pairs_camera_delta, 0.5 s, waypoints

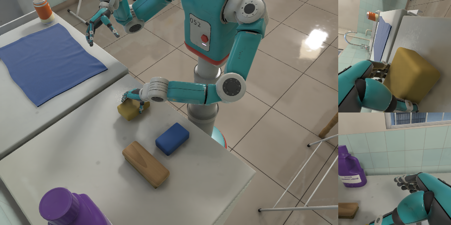R -187 -214 738, 36 93 -3, -90 34 -27, 63, tips 10 -8 81, 14 69 82, 3 70 83, -8 70 80, -19 69 68. L -119 -24 877, -28 67 69, 70 63 -33, 58, tips 10 0 83, 14 -69 82, 3 -66 83, -8 -67 80, -18 -62 71. Camera 729, -2 -59 -81

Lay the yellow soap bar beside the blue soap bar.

R: position x=+2 y=+0 z=-1 rotation rx=+0.0 ry=-0.1 rz=+0.1 | L: position x=+62 y=+41 z=-39 rotation rx=+0.0 ry=-0.4 rz=-0.7 grip=-15 thumb thumb_x=+2 thumb_y=-40 thumb_z=-7 index index_x=-1 index_y=+27 index_z=+2 middle middle_x=+0 middle_y=+11 middle_z=+0 ring ring_x=+0 ring_y=+4 ring_z=+0 little little_x=+0 little_y=-1 little_z=+0
